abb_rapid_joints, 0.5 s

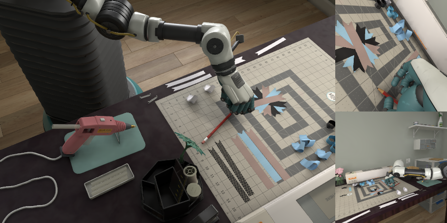R joints 52 -6 47 -29 -65 32, 693 -232 780, -5 -11 -99, 90 -43 0, 12, tips 17 28 106, 17 65 108, 6 44 74, -10 40 66, -21 39 60. Torso joints 278. Camera 660 -802 1532, -17 55 -82, 96 29 0
MoveAbsJ [51.9,-6.1,46.7,-29.2,-64.7,32.0], vmax, fine, tool0;
g_MoveTo 11.6;
Set_thumb [17.5,28.0,106.3];
Set_index [17.4,65.4,107.9];
Set_middle [6.4,43.8,74.4];
Set_ring [-10.0,40.4,65.9];
Set_little [-21.3,39.2,59.9];
Set_torso [278.1];

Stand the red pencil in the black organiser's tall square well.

MoveAbsJ [51.5,-5.9,46.3,-28.9,-63.7,31.8], vmax, fine, tool0;
Set_thumb [17.4,27.8,106.4];
Set_index [17.0,65.7,107.2];
Set_ring [-10.1,40.3,65.7];
Set_little [-21.1,39.2,59.9];
